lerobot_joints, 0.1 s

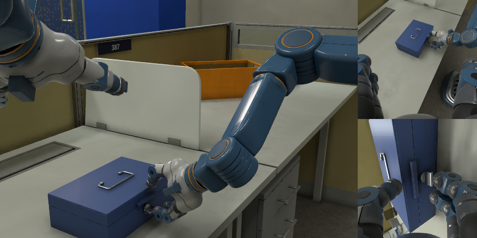R joints 11 81 39 104 31 -79 123, 570 13 79, 81 -12 -57, -56 12 -82, 38, tips 0 -32 116, 15 29 117, -15 29 117. L joints 32 20 -2 87 43 74 -21, 496 337 389, 41 -73 -54, -87 -50 2, 115, tips 0 72 116, 15 -71 117, -15 -71 117. Torso joints 178. Camera 114 666 491, 51 -81 -29, -85 -53 0
{"right_j1.pos": 11.3, "right_j2.pos": 81.5, "right_j3.pos": 38.9, "right_j4.pos": 104.3, "right_j5.pos": 30.7, "right_j6.pos": -79.1, "right_j7.pos": 122.8, "right_grip.pos": 33, "right_thumb_x.pos": 0.0, "right_thumb_y.pos": -31.6, "right_thumb_z.pos": 116.2, "right_index_x.pos": 14.7, "right_index_y.pos": 29.0, "right_index_z.pos": 117.2, "right_middle_x.pos": -15.0, "right_middle_y.pos": 29.1, "right_middle_z.pos": 117.4, "left_j1.pos": 32.2, "left_j2.pos": 20.1, "left_j3.pos": -2.2, "left_j4.pos": 86.6, "left_j5.pos": 43.1, "left_j6.pos": 74.4, "left_j7.pos": -21.3, "left_grip.pos": 100, "left_thumb_x.pos": 0.0, "left_thumb_y.pos": 72.0, "left_thumb_z.pos": 115.6, "left_index_x.pos": 15.2, "left_index_y.pos": -70.7, "left_index_z.pos": 117.3, "left_middle_x.pos": -15.2, "left_middle_y.pos": -70.7, "left_middle_z.pos": 117.3, "t1.pos": 178.0}

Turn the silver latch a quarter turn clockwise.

{"right_j1.pos": 10.7, "right_j2.pos": 82.5, "right_j3.pos": 39.6, "right_j4.pos": 103.7, "right_j5.pos": 32.3, "right_j6.pos": -81.7, "right_j7.pos": 124.2, "right_grip.pos": 34, "right_thumb_x.pos": 0.0, "right_thumb_y.pos": -31.2, "right_thumb_z.pos": 115.8, "right_index_x.pos": 14.7, "right_index_y.pos": 29.6, "right_index_z.pos": 117.1, "right_middle_x.pos": -15.0, "right_middle_y.pos": 29.8, "right_middle_z.pos": 117.3, "left_j1.pos": 32.2, "left_j2.pos": 20.1, "left_j3.pos": -2.2, "left_j4.pos": 86.6, "left_j5.pos": 43.1, "left_j6.pos": 74.4, "left_j7.pos": -21.3, "left_grip.pos": 100, "left_thumb_x.pos": 0.0, "left_thumb_y.pos": 72.0, "left_thumb_z.pos": 115.6, "left_index_x.pos": 15.2, "left_index_y.pos": -70.7, "left_index_z.pos": 117.3, "left_middle_x.pos": -15.2, "left_middle_y.pos": -70.7, "left_middle_z.pos": 117.3, "t1.pos": 178.0}
